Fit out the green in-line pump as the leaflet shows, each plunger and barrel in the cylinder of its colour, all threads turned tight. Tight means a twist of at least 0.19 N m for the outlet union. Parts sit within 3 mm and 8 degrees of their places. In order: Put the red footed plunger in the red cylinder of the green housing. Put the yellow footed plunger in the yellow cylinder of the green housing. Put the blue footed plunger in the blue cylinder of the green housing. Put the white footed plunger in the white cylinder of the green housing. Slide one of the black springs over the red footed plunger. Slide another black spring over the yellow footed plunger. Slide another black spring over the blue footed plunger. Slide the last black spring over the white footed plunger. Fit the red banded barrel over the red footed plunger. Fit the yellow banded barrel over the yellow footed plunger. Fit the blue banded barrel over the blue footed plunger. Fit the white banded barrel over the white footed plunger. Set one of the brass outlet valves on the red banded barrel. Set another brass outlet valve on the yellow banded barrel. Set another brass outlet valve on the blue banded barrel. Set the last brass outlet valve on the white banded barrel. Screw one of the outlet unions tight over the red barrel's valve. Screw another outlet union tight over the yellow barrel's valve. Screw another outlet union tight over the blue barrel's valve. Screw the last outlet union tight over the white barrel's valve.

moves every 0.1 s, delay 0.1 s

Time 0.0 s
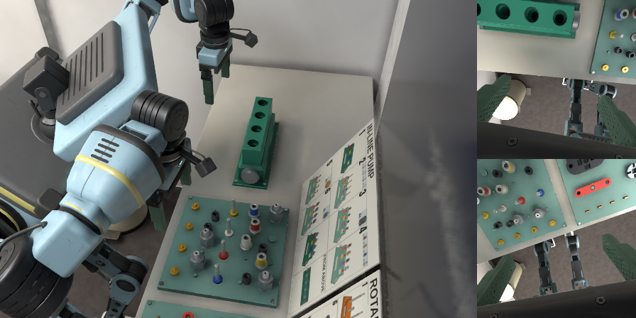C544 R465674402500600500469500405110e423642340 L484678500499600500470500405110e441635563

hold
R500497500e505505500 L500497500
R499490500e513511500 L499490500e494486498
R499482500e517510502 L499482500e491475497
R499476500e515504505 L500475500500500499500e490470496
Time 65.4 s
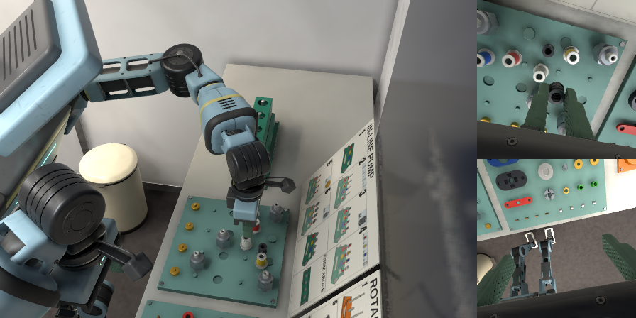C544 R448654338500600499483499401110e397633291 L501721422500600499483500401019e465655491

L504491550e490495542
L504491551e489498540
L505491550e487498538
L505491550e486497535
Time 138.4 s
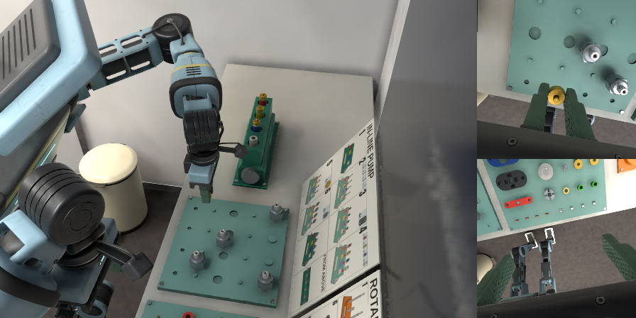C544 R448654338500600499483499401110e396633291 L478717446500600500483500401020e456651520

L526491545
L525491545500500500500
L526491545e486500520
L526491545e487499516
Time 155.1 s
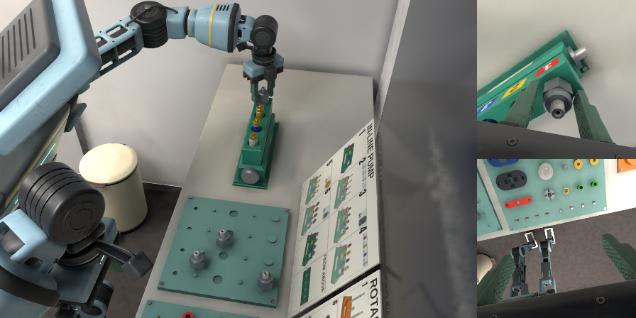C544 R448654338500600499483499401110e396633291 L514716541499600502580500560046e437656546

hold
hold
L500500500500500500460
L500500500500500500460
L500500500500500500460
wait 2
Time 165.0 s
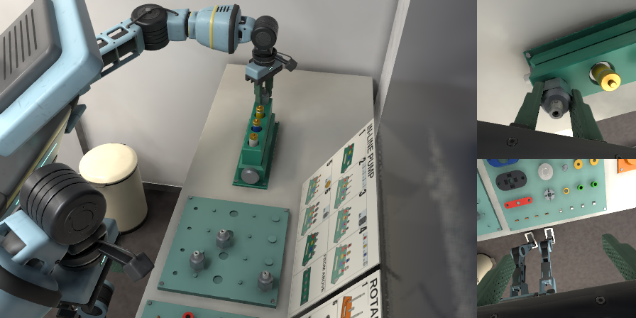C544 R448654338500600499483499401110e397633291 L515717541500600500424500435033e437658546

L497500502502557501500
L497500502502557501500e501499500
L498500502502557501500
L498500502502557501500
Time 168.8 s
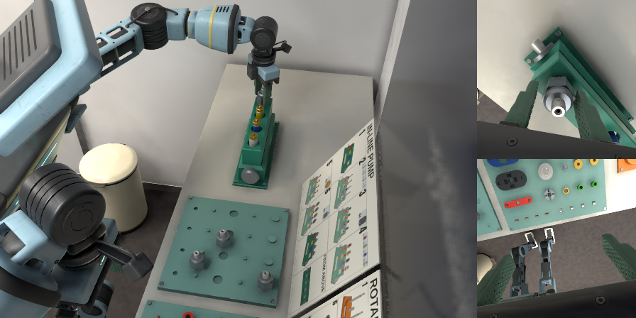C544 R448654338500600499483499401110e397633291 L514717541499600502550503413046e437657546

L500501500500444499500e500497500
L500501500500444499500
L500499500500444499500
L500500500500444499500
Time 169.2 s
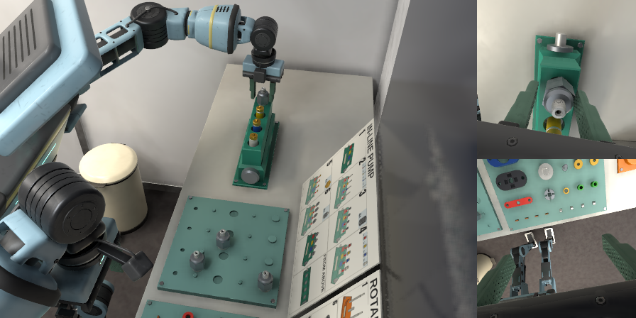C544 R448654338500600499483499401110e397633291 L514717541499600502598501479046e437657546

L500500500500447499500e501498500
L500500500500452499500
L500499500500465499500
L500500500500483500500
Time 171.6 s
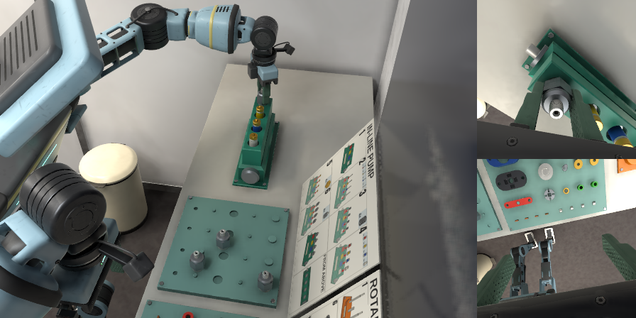C544 R448654338500600499483499401110e397633291 L515717541500600501517501401033e437658546

L497500500502556502500
L497500501502557502500
L497500501502557502500
L497500501502557501500e501498500
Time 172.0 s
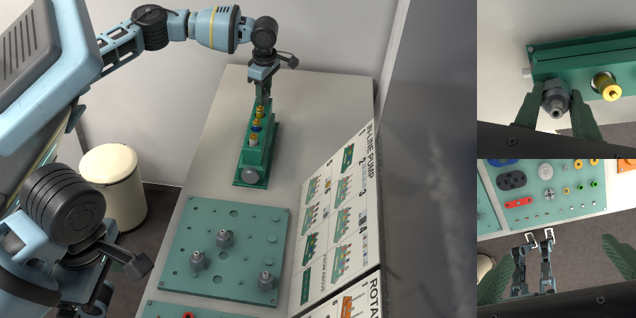C544 R448654338500600499483499401110e397633291 L515717541500600500439500421033e437658546

L497500502502557501500
L497500502502557501500
L498500502502556501500
L498500502502556501500e500499500
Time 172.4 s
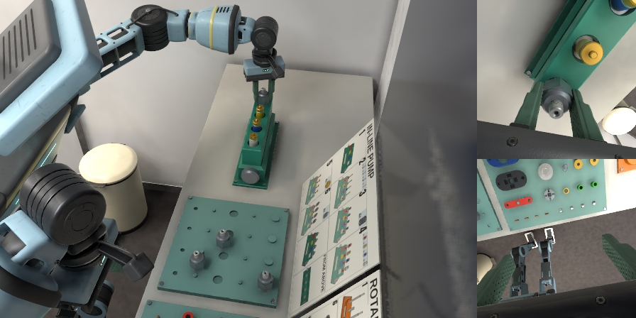C544 R448654338500600499483499401110e396633291 L515717541499600500400499492033e437658546

L498500502502557501500
L498500502502557501500
L499500502502557501500
L499500502502554501500e499499500
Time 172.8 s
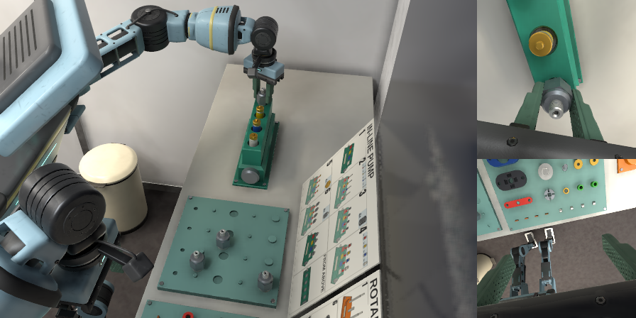C544 R448654338500600499483499401110e397633291 L514717541499600501427499569033e437659546

L499500502501549501500
L499500501501535501500
L499500501502517500500
hold
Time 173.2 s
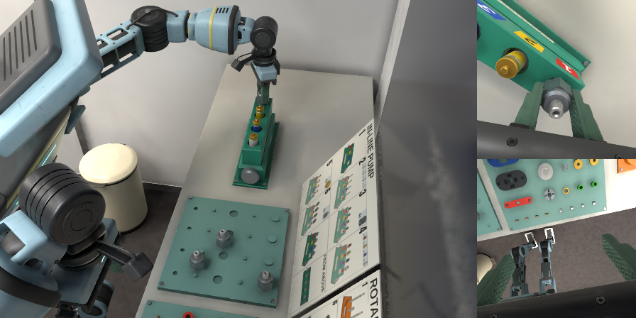C544 R448654338500600499483499401110e397633291 L514717541499600501480499598033e437659546

hold
L499500501501499500513
hold
L500500501
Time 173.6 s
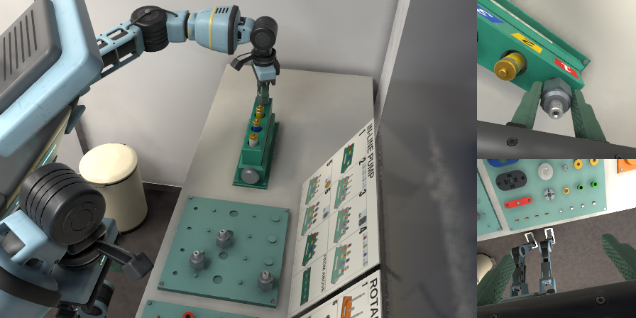C544 R448654338500600499483499401110e397633291 L514717541499600501481499598044e437659546

L501500500501500500500
L501500500501498500500
L500500500501488500500
L500500499500475500500e501497499
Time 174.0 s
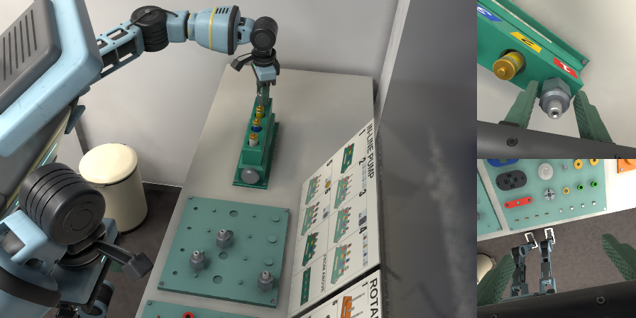C544 R448654338500600499483499401110e397633291 L514717541499600502478498598046e437659546

L500500500500461500500
L500499500500450499500
L500501500500445499500
L500500500500444499500e500497500
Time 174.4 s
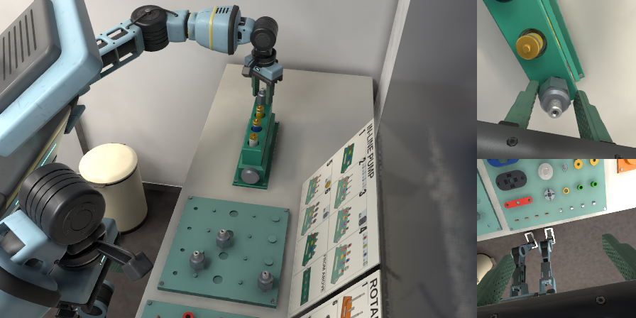C544 R448654338500600499483499401110e397633291 L514717541499600502425498567046e437659546

L500500500500444499500
L500499499500444499500
L499501500500444500500
L500500500500444500500e500497499
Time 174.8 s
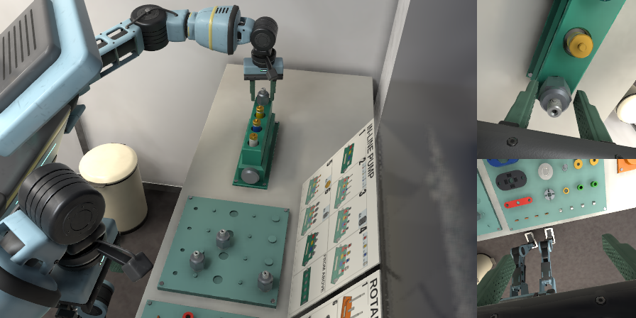C544 R448654338500600499483499401110e397633291 L514717541499600502401499489046e437659546

L500500500500444499500
L500499500500444499500
L500500500500444499500
L500500501500444499500e501497500
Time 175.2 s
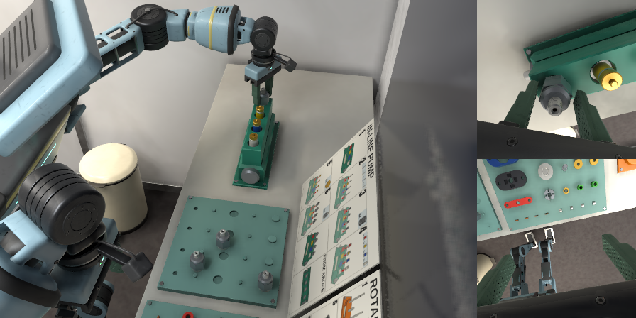C544 R448654338500600499483499401110e397633291 L514717541499600502441501419046e437658546

L500501500500444499500
L500500500500444499500
L500500500500444500500
L500500500500444500500e500498499
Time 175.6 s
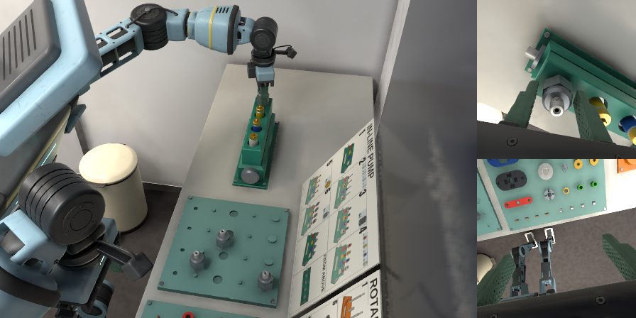C544 R448654338500600499483499401110e397633291 L514717541499600502520503402046e437658546

L500500500500444499500
L500500500500446499500
L500500500500455499500e501498500
L500500500500467499500
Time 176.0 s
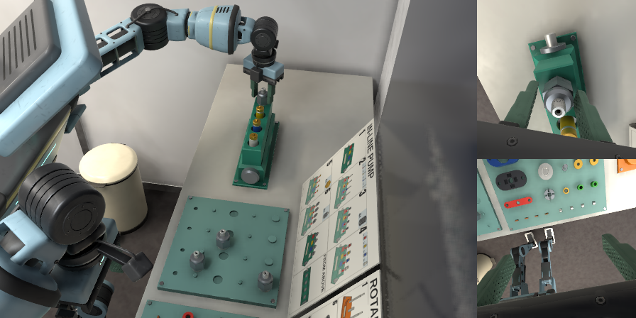C544 R448654338500600499483499401110e397633291 L514717541499600502585502447046e437658546

L500500500500482499500
L500500500500494500500
hold
hold
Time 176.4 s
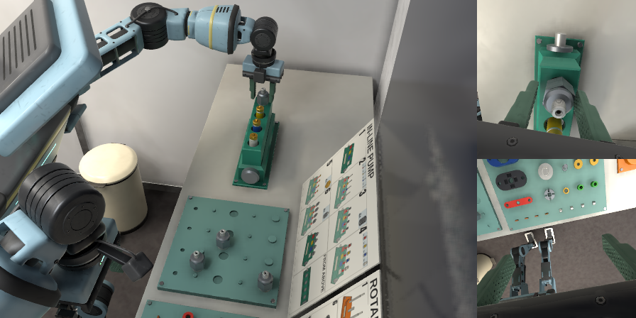C544 R448654338500600499483499401110e397633291 L514717541499600502595502467046e437657546

hold
L500500500500500500460
L500500500500500500460
L500500500500500500460
L498500501500500500467
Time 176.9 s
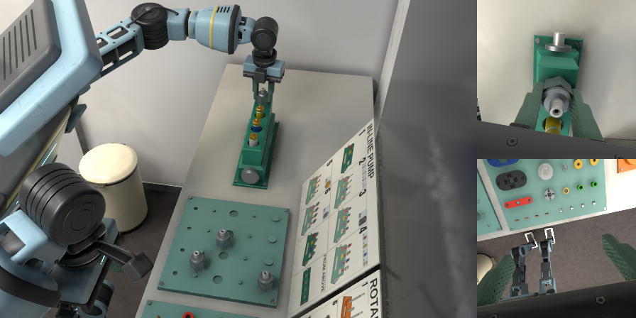C544 R448654338500600499483499401110e397633291 L514717541499600502594502467033e438657546

hold
hold
L498500501500506501500
L498500501500517501500
L498500501500531501500
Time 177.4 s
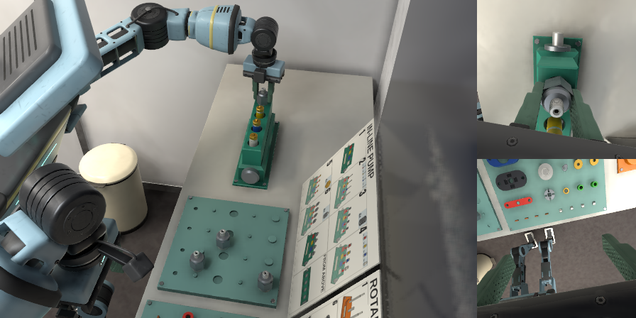C544 R448654338500600499483499401110e397633291 L514717541499600502592502461033e437657546

L498500501500544501500e499499501
L498500501500552502500
L498500501500555502500
L498500501501555502500
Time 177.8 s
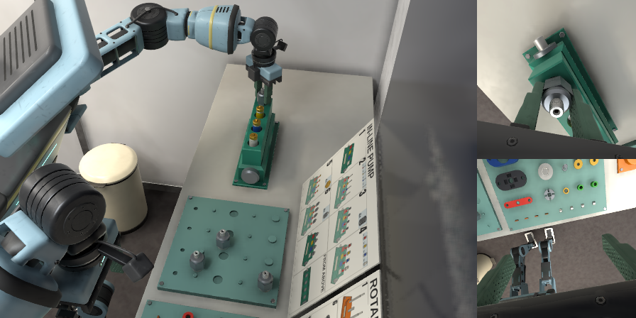C544 R448654338500600499483499401110e397633291 L514717541500600502558502418033e437657546

L498500501501555502500e501499499
L498500501501555502500
L498500501502555502500
L498500501502555502500e501499499
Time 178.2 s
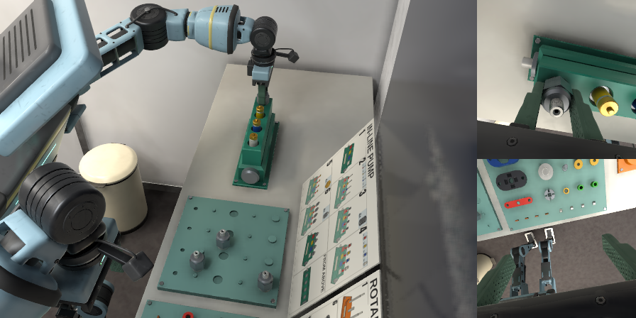C544 R448654338500600499483499401110e397633291 L514717541500600501470501405033e437658546

L498500501502555502500
L498500501502555502500
L498500501502555501500
L498500501502555501500e502497499
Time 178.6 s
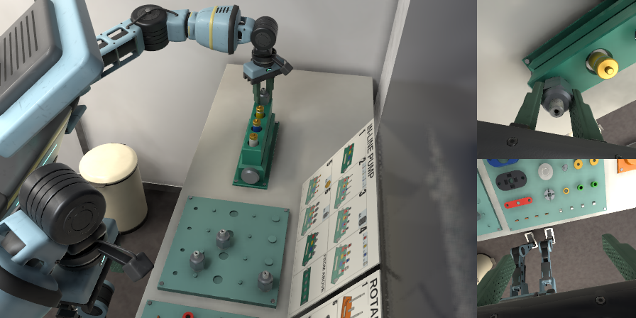C544 R448654338500600499483499401110e397633291 L514718541499600501410500456033e437659546

L498500501502555501500
L498500500502555501500
L498500500502555501500
L498500501501550501500
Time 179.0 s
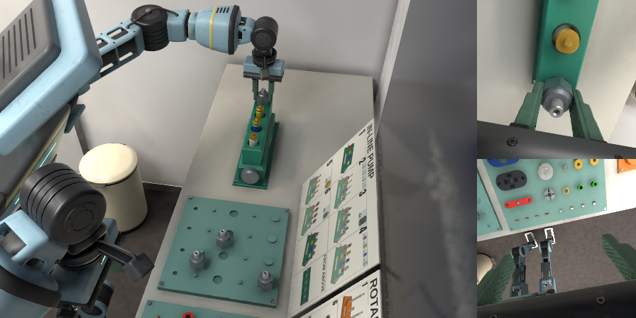C544 R448654338500600499483499401110e396633291 L515718541499600501406499534033e437658546

L498500501501539501500
L498500501501530501500e500497500
L498500500501527501500
L498500500501526501500
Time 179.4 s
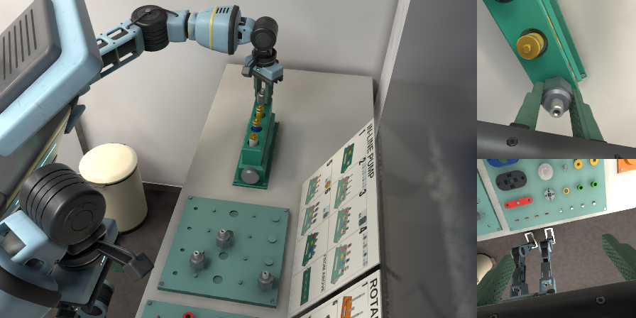C544 R448654338500600499483499401110e397633291 L515718541500600501438499578033e437659546

L498500501501524501500
L498500501501521501500
L498500501501517501500
L498500501501512501500
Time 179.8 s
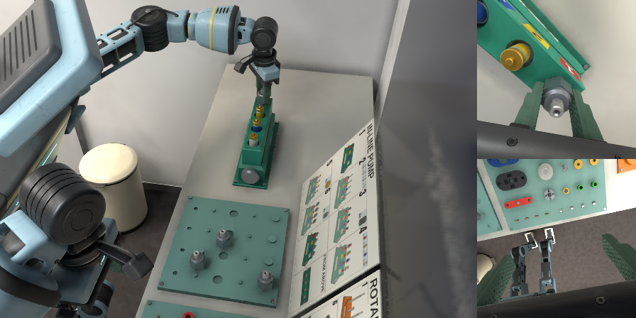C544 R448654338500600499483499401110e397633291 L515718541500600501465499594033e437659546

hold
L498500501501505501500
hold
hold
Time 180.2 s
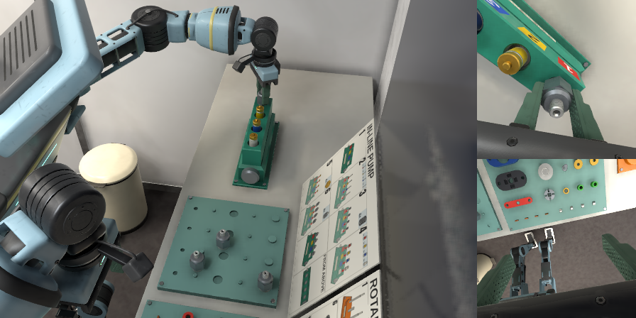C544 R448654338500600499483499401110e397633291 L514718541499600501470499596033e437659546

L498500501501503501512
hold
hold
hold
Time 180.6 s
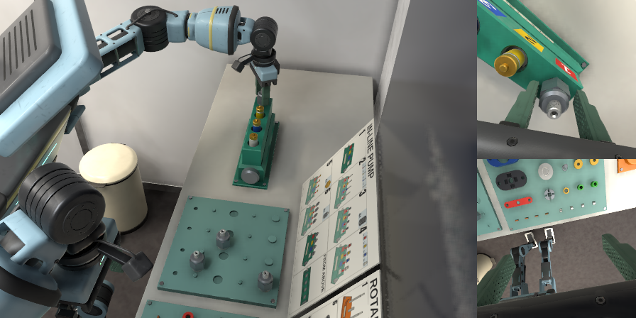C544 R448654338500600499483499401110e397633291 L514718541499600502472498596045e437659546

hold
hold
hold
L500489500
L500476499500500500503
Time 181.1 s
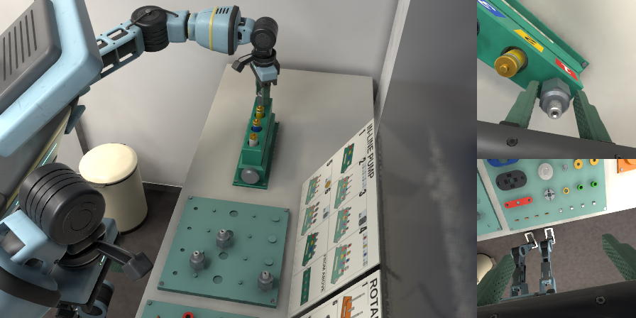C544 R448654338500600499483499401110e397633291 L514718541498600502473498596045e437659546

L498467493500497500500
L495466484500492500500e497486499
L492479470500483500500e497488500
L489494457500475500500
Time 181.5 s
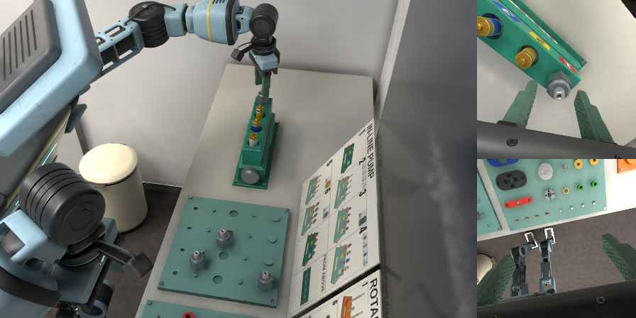C544 R448654338500600499483499401110e397633291 L513705538499600502468498595048e437655546

L487504451500472500500
L487503450500471500500
L486505450500471500500
L487505449500471500500e507495492
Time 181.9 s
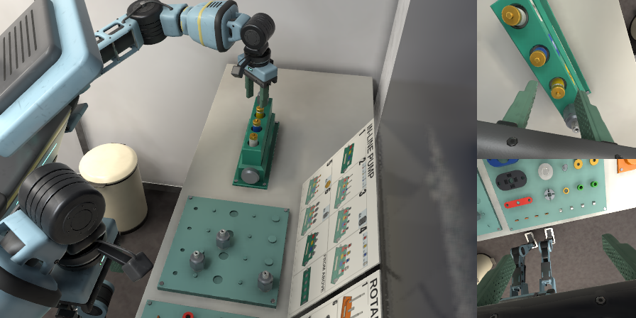C544 R448654338500600499483499401110e397633291 L508704518499600502434497575048e437654546

L487505450500471500500
L487504450500471500500
L487506450500471500500
L488508450499471499500e515497483
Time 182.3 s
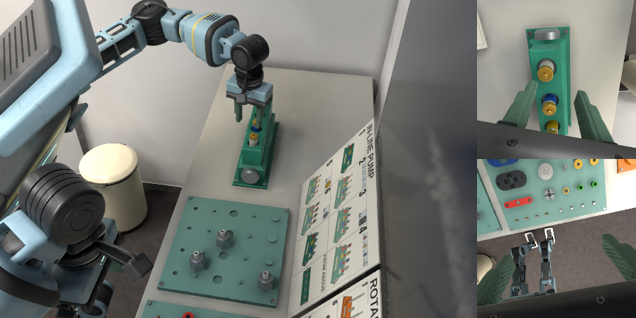C544 R448654338500600499483499401110e397633291 L502706496499600503409498541048e441652542

L488511452499471499500e515497482
L488514453500471500500e517497478
L488517453500471500500e519500475
L488518452500471500500e518501474
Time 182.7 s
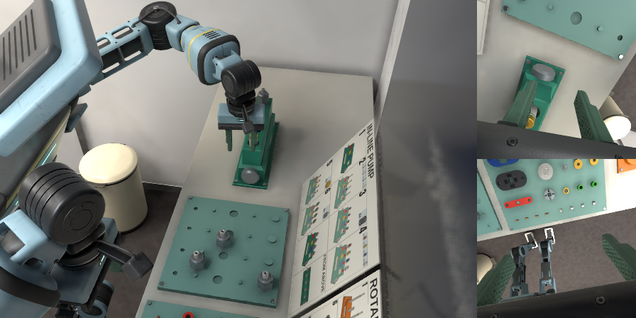C544 R448654338500600499483499401110e397633291 L497711475499600503400499499048e448651533

L488518453500471499500e518501472
L488518453500471500500e517502470
L488517453500471500500e517502466
L489517453500471499500
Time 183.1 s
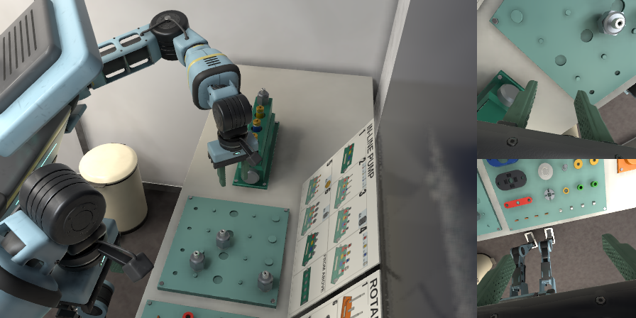C544 R448654338500600499483499401110e397633291 L491719455499600503409500458048e456652521

L489517456500472499500
L489515459499474499500
L491512467499479499500
L494509477500485500500
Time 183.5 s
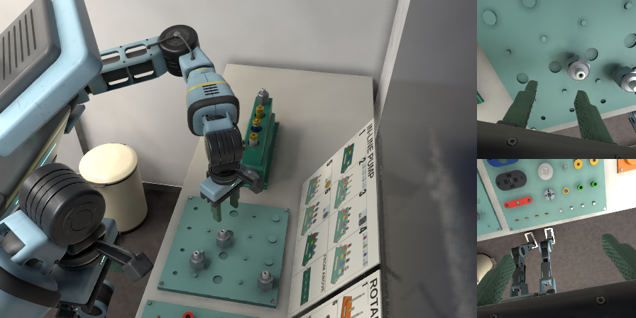C544 R448654338500600499483499401110e397633291 L486726435499600502434501425048e462654506

L497505488500493500500
hold
hold
hold
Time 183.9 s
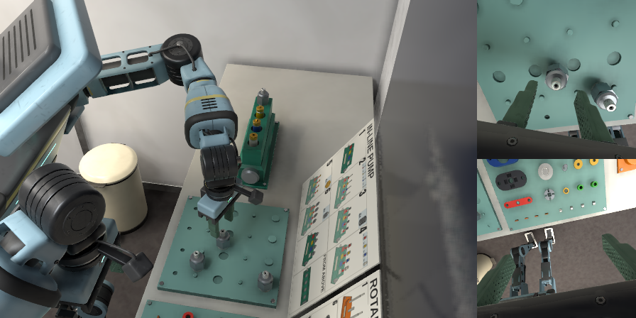C544 R448654338500600499483499401110e397633291 L485729429499600502445501417048e464655500

hold
L501510500499500499500e500502501
L501521500e501507499
L500526500499500500500
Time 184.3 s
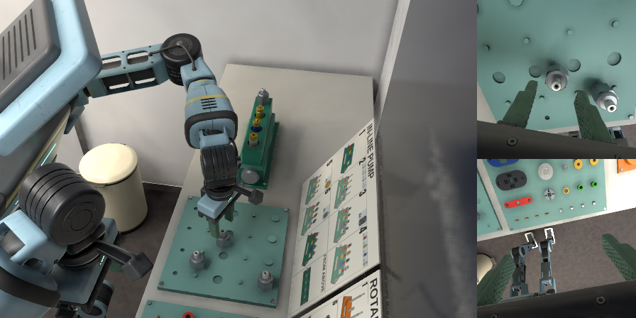C544 R448654338500600499483499401110e397633291 L485729429499600502444501417048e464656500

L500526500499500500500
L500521500499500499500
L500515500
L500507500
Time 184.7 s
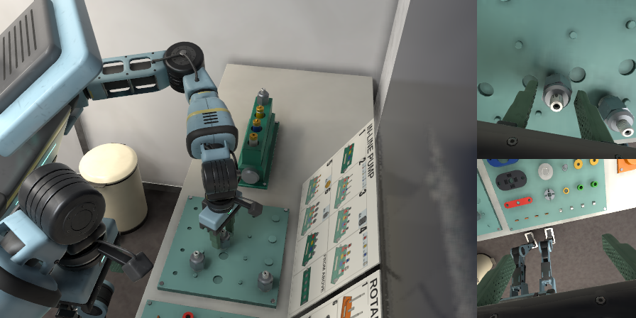C544 R448654338500600499483499401110e397633291 L485741429500600500445500417048e464661500

hold
L500500500
L500500500500500500460
L500500500500500500460
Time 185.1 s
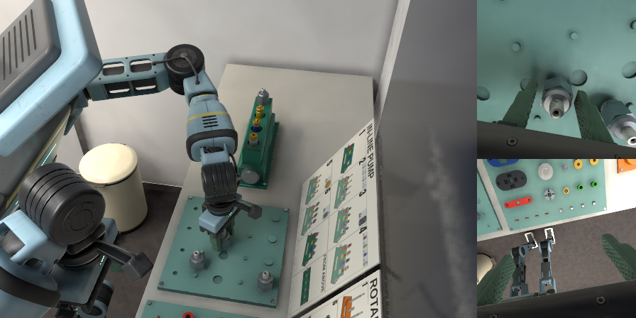C544 R448654338500600499483499401110e397633291 L485742429500600500445500417048e464662500

L500500500500500500460
L500500500500500500490
L500500500500500500490
L500500500500500500490
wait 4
L500493500
L500485501500498500500
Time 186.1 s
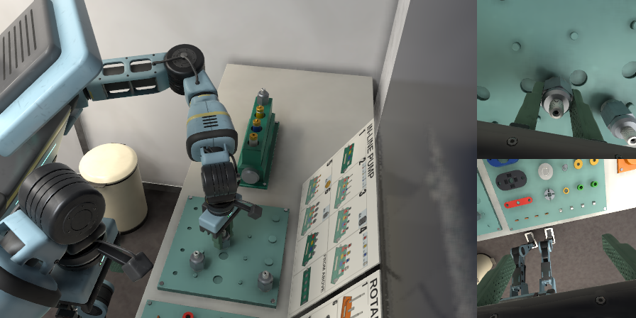C544 R448654338500600499483499401110e397633291 L485742429500600500445500417033e464662500

L503477509500490500500
L505472520500481500500e494483520
L508471531499471500500e491481527
L510473538499463500500e488483532
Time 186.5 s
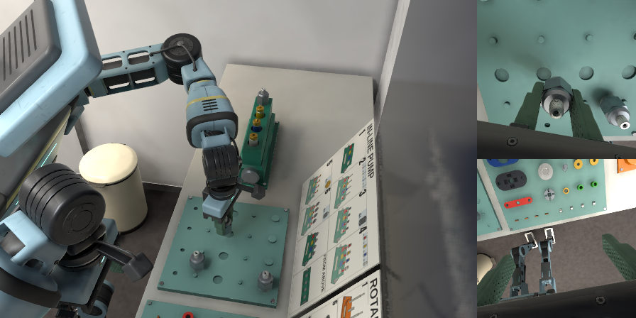C544 R448654338500600499483499401110e397633291 L486732435500600500462500407033e463657504

L511474542499460501500
L511474543500460501500
L512474543500459500500
L512475542500459500500e482489529
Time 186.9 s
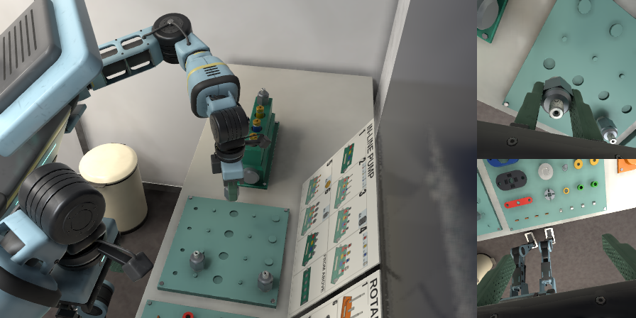C544 R448654338500600499483499401110e397633291 L491721453500600500521500402033e457652519

L511475542500460500500e482489526
L511475542500460500500e483491523
L512476543500459501500e483492521
L512476543499459500500
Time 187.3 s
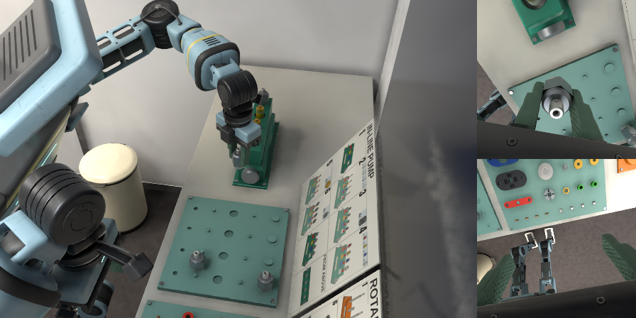C544 R448654338500600499483499401110e397633291 L497710471500600500573500432033e449648531

L512482545500460500500
L513486546500460500500
L513493548500460501500e486500515
L513498549500460500500e488501513
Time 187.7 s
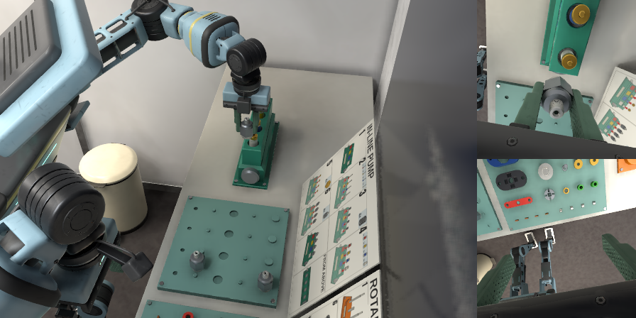C544 R448654338500600499483499401110e397633291 L502703491500600500599500487033e442647539

L514500549500460500500e490503511
L514501548500460500500e492505509
L513501546500461500500e493503507
L512502542500465500500
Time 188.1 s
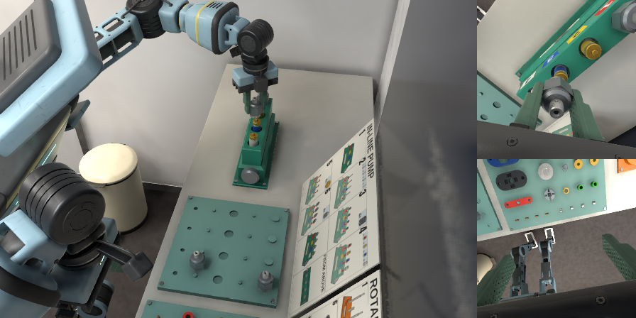C544 R448654338500600499483499401110e397633291 L508704512500600500589500545033e437648544

L509500534500472500500
L506500524500480500500
L504499512500490500500
L501499503501497500500
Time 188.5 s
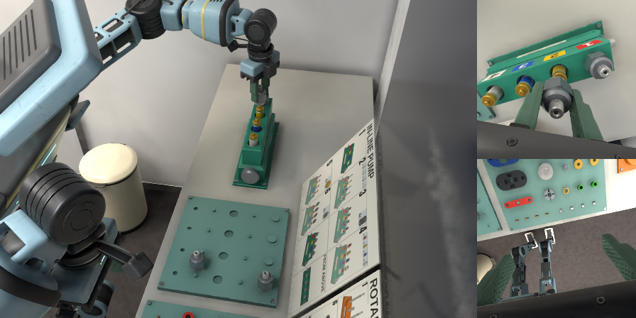C544 R448654338500600499483499401110e397633291 L512704526500600499566500575033e436649545

L500499499
hold
L500501500
L500507500
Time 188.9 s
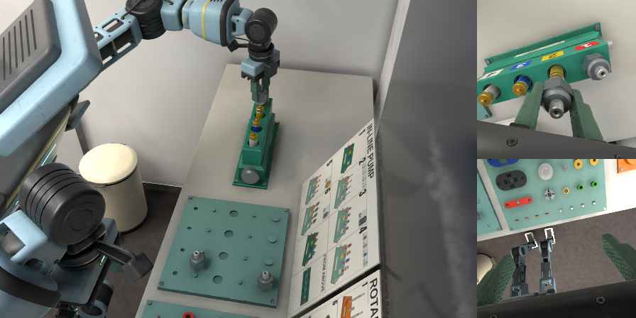C544 R448654338500600499483499401110e397633291 L512704526500600500565500576033e436649545

L500514500500500501500
L500514500
L500512500501500501500
L500512500
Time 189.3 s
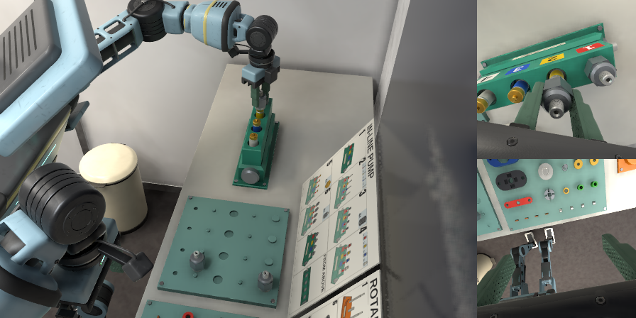C544 R448654338500600499483499401110e397633291 L512709526499600500565500576033e437651545

L500516500
L500516500
L500513500
L500507500
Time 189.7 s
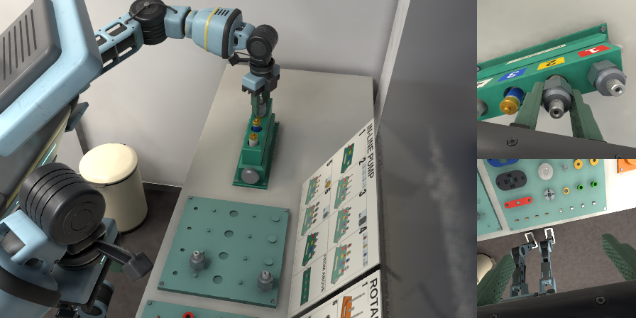C544 R448654338500600499483499401110e397633291 L512716526498600501565500576033e438653545

hold
hold
hold
L500502500500515500500e501498499
L500502500500532500500
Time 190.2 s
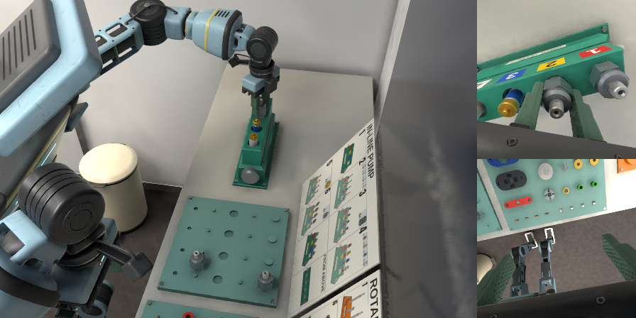C544 R448654338500600499483499401110e397633291 L512716526498600501565500576033e438654545

L500502500500545500500
L500502500499553500500e500500500
L500502500499556500500
L500502500499556501500
